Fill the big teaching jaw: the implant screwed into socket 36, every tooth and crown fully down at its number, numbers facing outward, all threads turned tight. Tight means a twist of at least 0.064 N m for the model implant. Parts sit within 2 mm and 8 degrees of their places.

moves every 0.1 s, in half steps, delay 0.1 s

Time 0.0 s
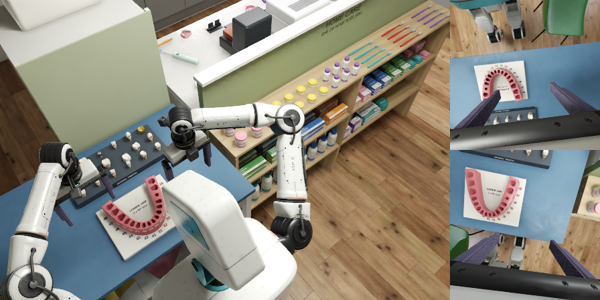C553 R465755420500600500577500563128e538700429 L393745385500600500423500437128e393691311

hold
R500494500 L500494500
R500480500e500482500 L500480500e500482500
R500464500e500464500 L500464500e500464500
R500454500e500456500 L500454500e502456501
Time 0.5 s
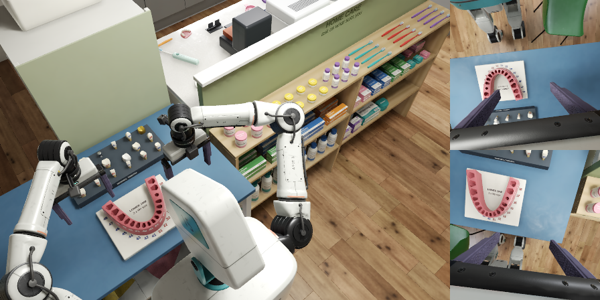C553 R464752420500600500577500563128e538699429 L393741385500600500423500437128e393689311

R500452500e498456499 L500452500e502458501
R500454500e498458499 L500454500e502458501
R500464500e500460500 L500464500e498460499
R500480500e502468504 L500480500e497468498
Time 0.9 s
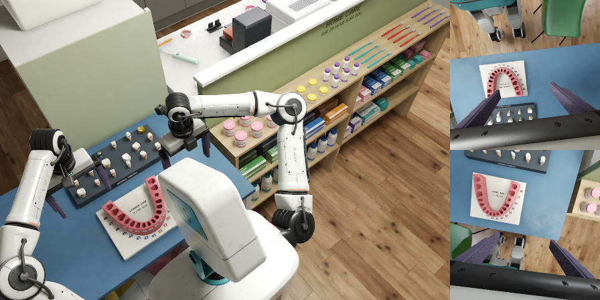C553 R465741420500600500577500563128e538687428 L393731385500600500422500437128e393678311

R500494500
hold
hold
hold
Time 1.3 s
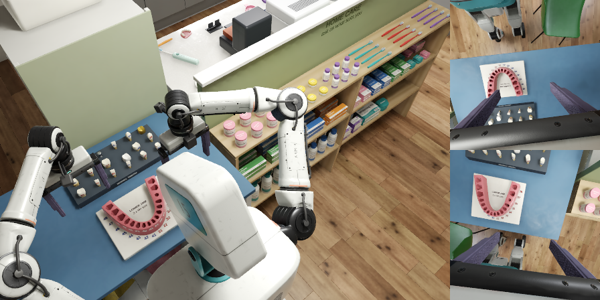C553 R464740420500600500577500563128e538685429 L393730385500600500423500437128e393676311

hold
L500498500 B500500498
B500500493
B500500485
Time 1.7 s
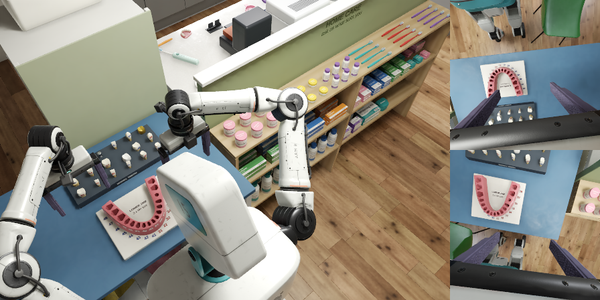C553 R465740420500600500578500563128e539685428 L394730386500600500422500437128e393676312

B500500477
R502500501 L502500501 B500500469
R502500501 B500500462
L502500501 B500500455
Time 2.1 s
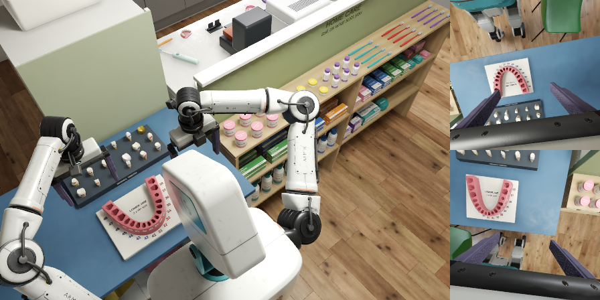C553 R475740423500600500583500556128e549685424 L401730395500600500417500445128e393676322

B500500448
R502500501 L502500501 B500500442
B500500437
B500500432
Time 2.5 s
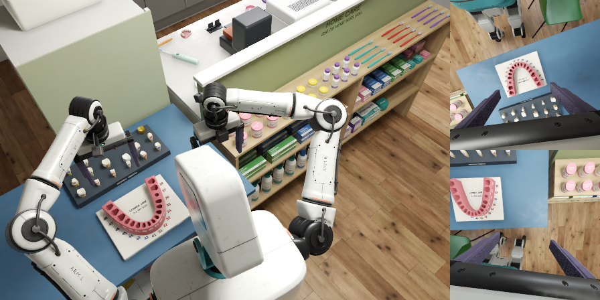C553 R494740426500600500591500540128e567685414 L416730411500600500408500460128e396676340

B500500428
B500500424
L502500501 B500500421
B500500419
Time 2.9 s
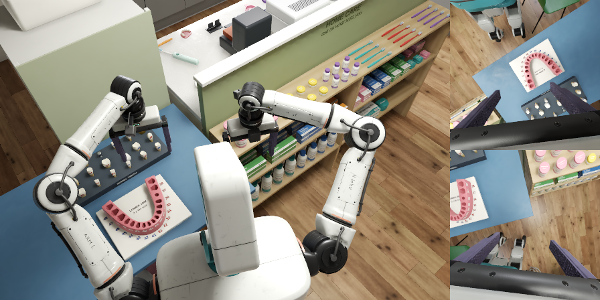C553 R519740424500600500598500518128e588685396 L440730428500600500402500482128e404676364

R502500498 B500500418
B500500417
B500500417
B500500418
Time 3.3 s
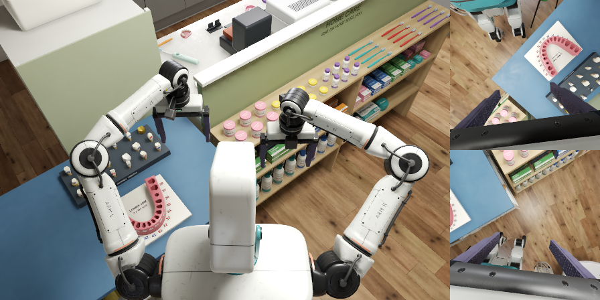C553 R543740417500600500600500496128e602685378 L466730438500600500400500504128e415676381

B500500420
B500500423
B500500426
B500500430
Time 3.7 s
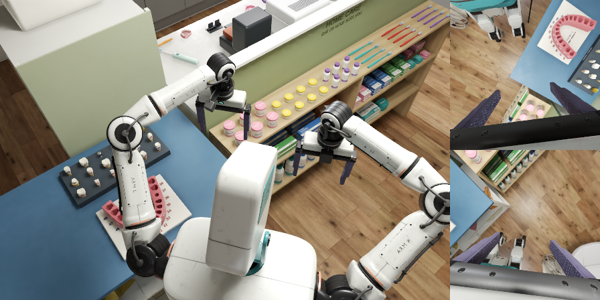C553 R568740402500600500595500470128e616685345 L500730443500600500405500530128e438676403

R498500501 B500500434
B500500440
L498500501 B500500446
B500500452
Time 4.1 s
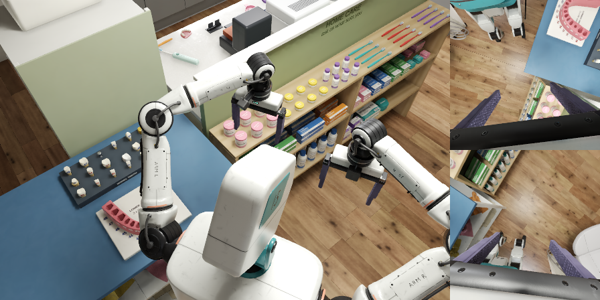C553 R583740388500600500588500453128e619685323 L524730441500600500412500547128e455676413

B500500458
B500500465
B500500473
R498498501 L498500501 B500500481
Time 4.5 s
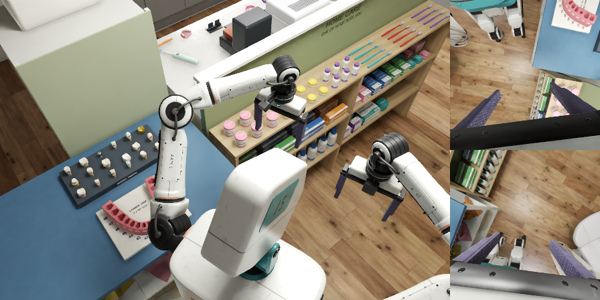C553 R590740379500600500583500444128e619685312 L536730438500600500417500556128e464676417

B500500489
R500500503 L497500502 B501500496
B509500501
L500500500 B521500503
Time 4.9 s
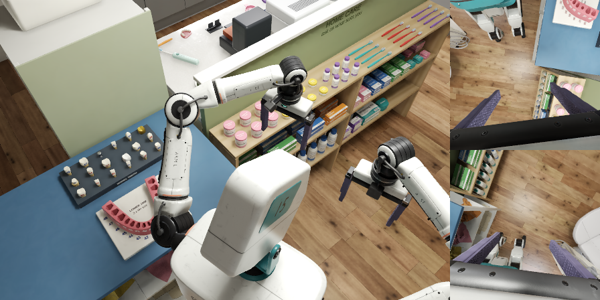C553 R592740377500600500581500442128e619685308 L539730437500600500419500558128e468676418

R501502504 B534500504
B545500504
B554500505
B559500506
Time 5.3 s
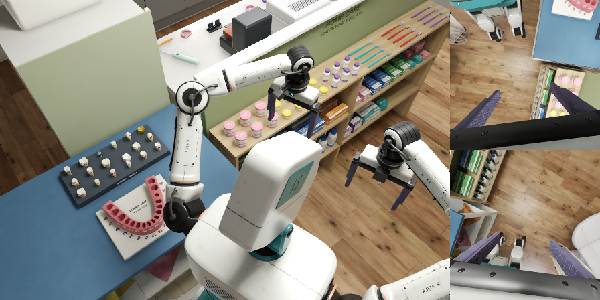C553 R602740394500600500582500443128e630685326 L549730453500600500418500557128e477676434

B562501507
B562501507
R500500500 B560500506
B554500506
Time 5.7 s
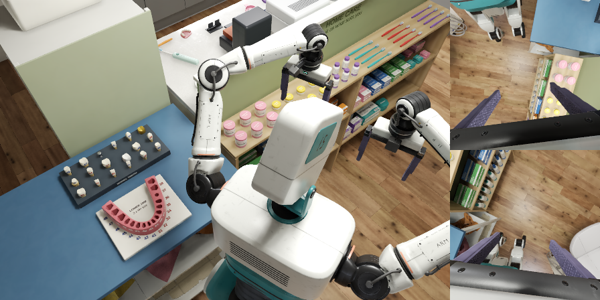C553 R616740419500600500583500445128e645685351 L561730477500600500417500555128e491676455

B546500505
B535500504
B523500502
B510500501
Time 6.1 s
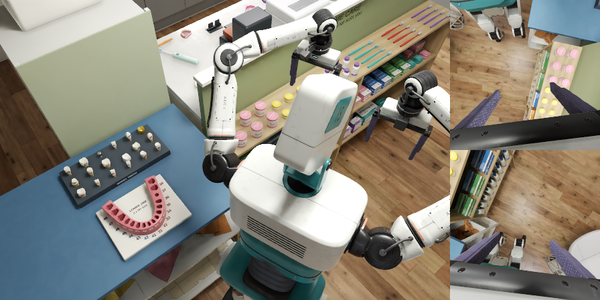C553 R624740433500600500584500446128e653685364 L569730490500600500416500554128e497676467

hold
hold
hold
hold
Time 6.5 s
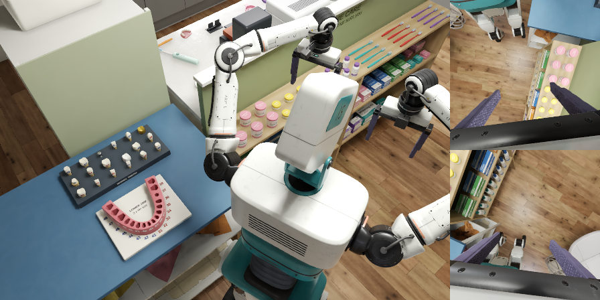C553 R624740433500600500584500446128e655685366 L569730490500600500416500554128e498676468

hold
hold
hold
E504500
E521501
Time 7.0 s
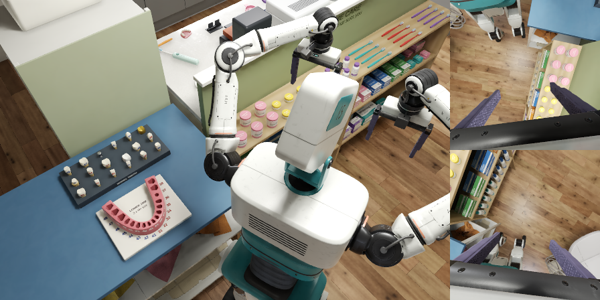C553 R624740434500600500584500446128e655685366 L569730491500600500416500554128e499676469

E549503
E581506
E611508
E634510
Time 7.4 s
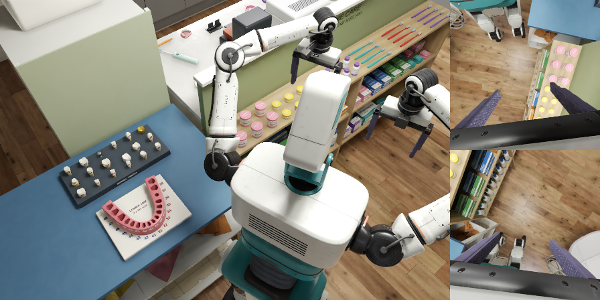C553 R624740434500600500584500446128e655685366 L569730491500600500416500554128e499676469

E648510
E653510
E647510
E631509
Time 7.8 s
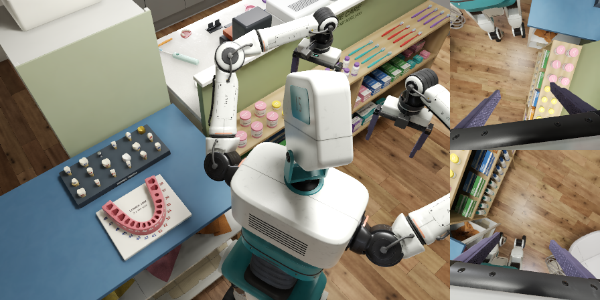C553 R624740434500600500584500446128e655685366 L569730491500600500416500554128e499676469

E606508
E574505
hold
hold
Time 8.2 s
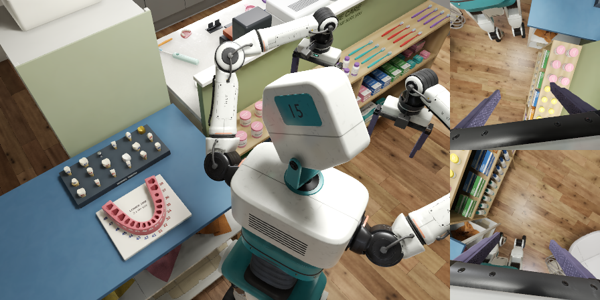C553 R624740434500600500584500446128e655685366 L569730491500600500416500554128e499676469

hold
hold
hold
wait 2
L501492490497504495500
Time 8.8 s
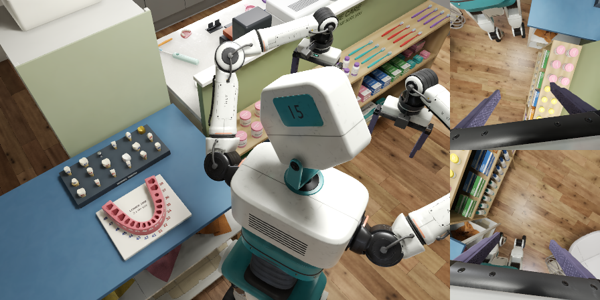C553 R624740434500600500584500446128e655685366 L569730491500600500416500554128e499676469

L503482479491510486500
L499466459483518477500
L495454439474526469500
L481442416464536460500
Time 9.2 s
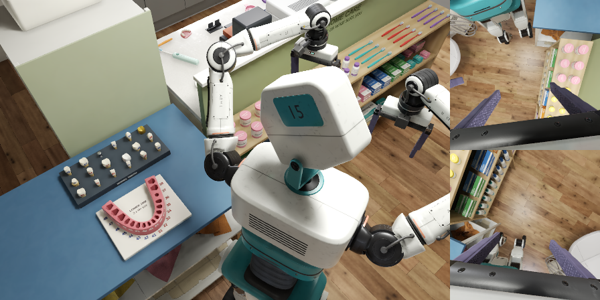C553 R624740434500600500584500446128e655685366 L569725484512599490423516562128e493677470

L467434399453542456500e413540519
L448430393448546456500e419548519
L435430392445548459500e429558520
L423430397441548464500e440562519
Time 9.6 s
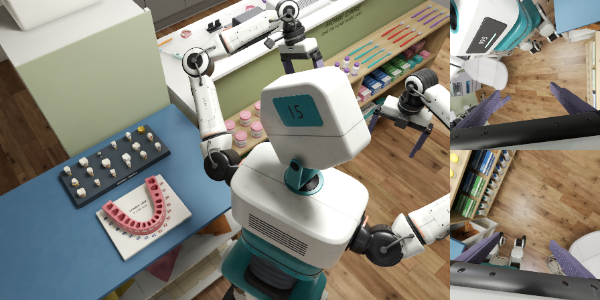C553 R624740434500600500584500446128e655685366 L561710463533581452456558569128e475685474

L411426405438548467500e449562516
L402418418436548470500e459564517
L394414430433550473500e473574521
L385410449434552479500e489582525
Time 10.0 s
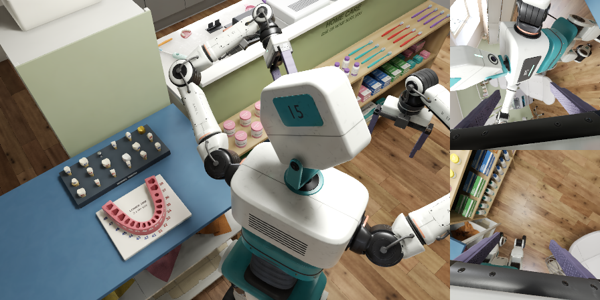C553 R624740434500600500584500446128e655685366 L538691441521536409500593537128e462702478

L378406469434552484500e500582524
L373406489436556491500e510576522
L369410507442562496500e521570521
L364420527454570504500e532562521
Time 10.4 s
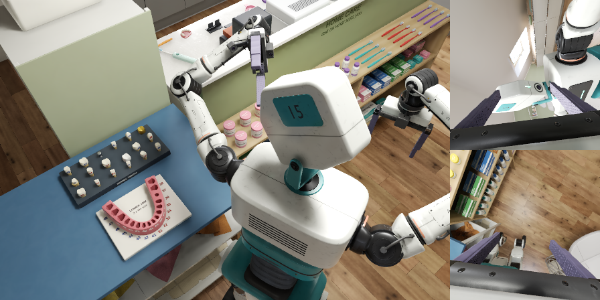C553 R624740434500600500584500446128e655685366 L511671438484491402514598489128e463718483

L362432541468576512500e541558520
L360452544491578519500e545548519
Re500500500 L358472543517576520500e548538516
L360496534541566517500e546528511
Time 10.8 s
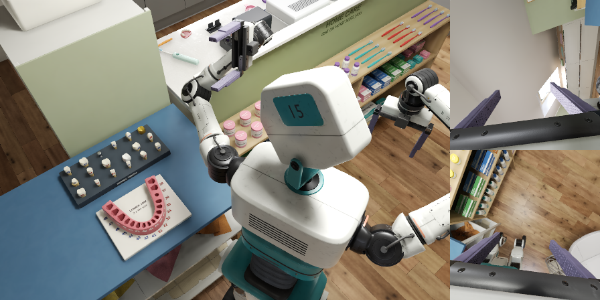C553 R624740434500600500584500446128e655685366 L480660446438479424491598480128e471728486

L366516525559554512500e545522510
L372536515570540509500e539516508
L377550506575524505500e533508505
L382564497579508501500e526508504
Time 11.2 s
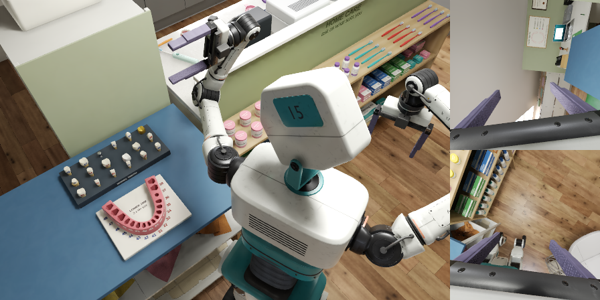C553 R624740434500600500584500446128e655685366 L452667449419507442485593533128e478731488

L386576493581496497500e526504504
L395588489581484497500e529500504
L401596488578476497500e531496504
L410606487573468496500e527488503
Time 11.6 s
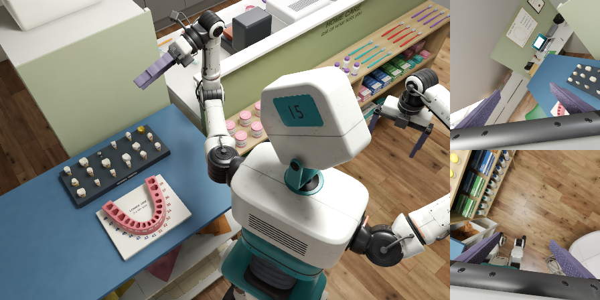C553 R624740434500600500584500446128e655685366 L429685446426542448479560578128e483731489

L417612488570460493500e527476503
L426618487567456490500e527464503
L433624488563452489500e521450500
L442626494560450486500e500448497
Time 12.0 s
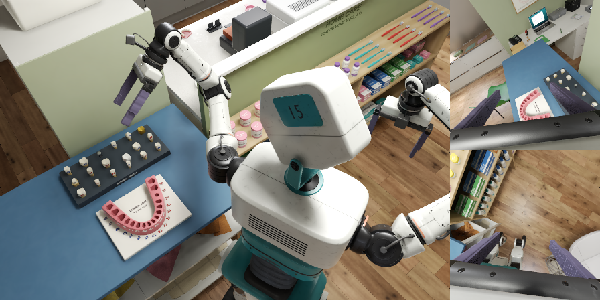C553 R624740434500600500584500446128e655685366 L414707443443568454458524587128e487727489

L449630500559448485500e481450494
L455632503558446482500e457460491
L459632507557444481500e448454486
L465628512557444478500e439454481
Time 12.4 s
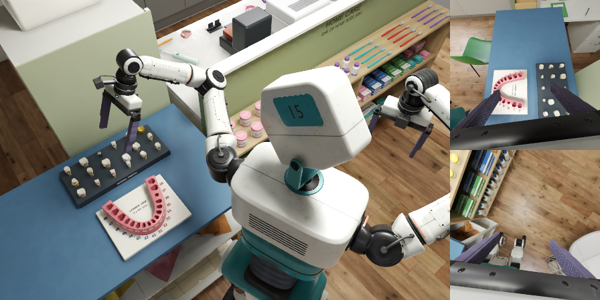C553 R624740434500600500584500446128e655685366 L403736442469591471426496567128e482717488

L470624516555444477500e428466476
L471620517555444477500
L470616519554446476500
L471598514548454479500
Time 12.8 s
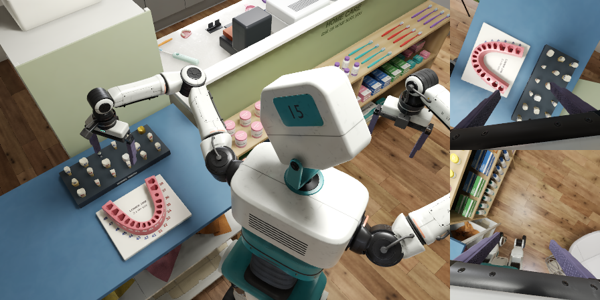C553 R624740434500600500584500446128e655685366 L395766446495600508403493522128e461709480

L475576510540462485500
L482552505526472491500
L487532502515482495500
L494514500507492498500
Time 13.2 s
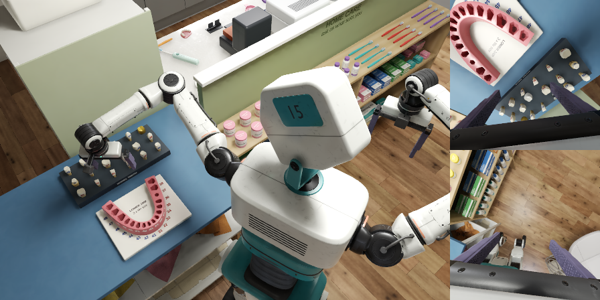C553 R624740434500600500584500446128e655685366 L391778447500596529400500499128e450709474

L499504499503498500500
hold
hold
L493500507494494500460
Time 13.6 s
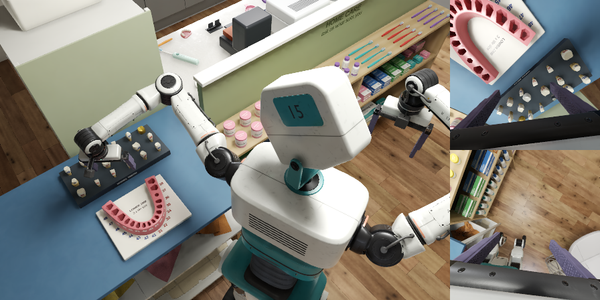C553 R624740434500600500584500446128e655685366 L391779447500595530400500498128e449709474

L485500516487488499460
L472500529480480498460
L457502542473468497460
L445502559470456495460
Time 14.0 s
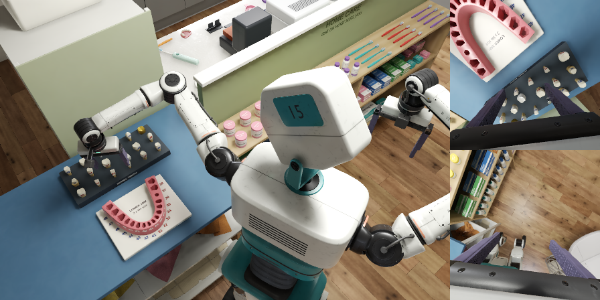C553 R624740434500600500584500446128e655685366 L386779451498598519401501486090e452709476

L438504573474450493460
L433512579484446494463
L434522580490444496500
L443532570496452499500
